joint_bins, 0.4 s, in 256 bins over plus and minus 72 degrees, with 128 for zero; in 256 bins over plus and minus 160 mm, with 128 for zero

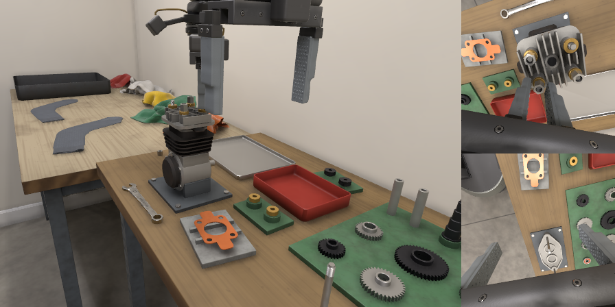R joints 132 41 -128 124 -66 21 -106, 442 -299 266, 0 0 -100, 100 6 0, 110. L joints 108 -6 -107 86 -73 19 157, 498 -31 201, 0 0 -100, 43 90 0, 21. Torso joints 766. Base. Camera 235 -590 339, 47 80 -37, 87 -49 3

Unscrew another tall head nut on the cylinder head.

128 128 128 128 128 128 128 255 131 127 124 129 133 131 87 49 128 128 128 128
